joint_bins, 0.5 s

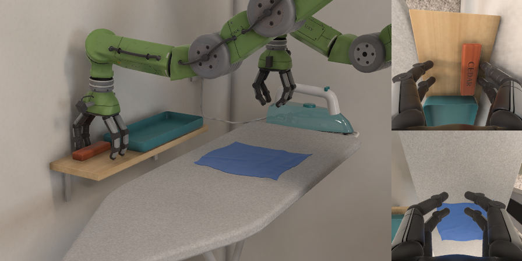R joints 9 -32 78 65 122 145 -69, 433 -256 85, 0 0 -100, -100 -4 0, 30, tips 18 -23 146, 18 23 147, -18 23 147, -18 -23 147. L joints 3 52 -10 53 144 111 -36, 673 232 23, 5 1 -100, 100 5 5, 90, tips 18 53 147, 18 -53 147, -18 -53 147, -18 53 147. Torso joints 828. Base. Camera -358 1422 510, 51 -81 -27, -84 -54 1

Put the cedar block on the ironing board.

128 128 128 128 128 128 128 61 128 128 128 128 128 128 128 128 128 128 128 128 128 126 129 131 127 130 127 112 128 119 128 128 143 128 128 143 128 128 113 128 128 128 128 128
